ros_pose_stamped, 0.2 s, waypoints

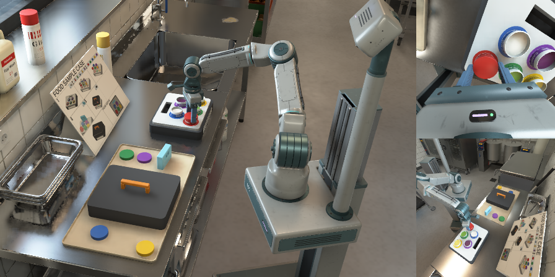R 306 -478 81, 1 0 -100, 10 -100 1, 56. Base. Camera 653 1225 1217, -20 -79 -58, -98 21 4
pose: {position: {x: 0.3055, y: -0.4777, z: 0.0808}, orientation: {x: 0.999, y: 0.050, z: 0.004, w: 0.002}}
gripper: {position: 0.0560}
base: {forward: 0.0000, left: 0.0000, turn_left: 0.000}

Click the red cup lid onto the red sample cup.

pose: {position: {x: 0.3056, y: -0.4778, z: 0.0814}, orientation: {x: 0.999, y: 0.050, z: 0.004, w: 0.003}}
gripper: {position: 0.0670}
